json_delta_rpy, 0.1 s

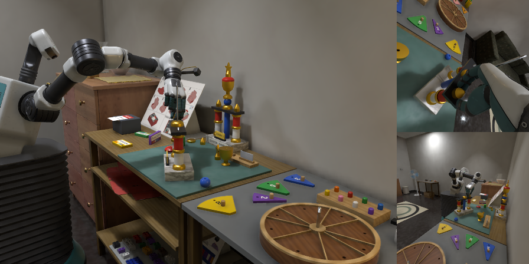R 430 -590 919, -15 6 -99, -44 -90 1, 23, tips 9 27 124, 24 66 125, 9 65 125, -10 42 56, -22 41 51. Base. Camera -404 -1550 1210, 68 69 -27, 71 -70 0

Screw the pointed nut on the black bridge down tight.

{"arm": {"grip": 0.38, "thumb": {"thumb_x": 0.7, "thumb_y": 1.8, "thumb_z": 0.1}, "index": {"index_x": -0.1, "index_y": -3.8, "index_z": 0.9}, "middle": {"middle_x": -1.6, "middle_y": -0.4, "middle_z": -0.2}, "little": {"little_x": -1.1, "little_y": 0.7, "little_z": -0.8}}}
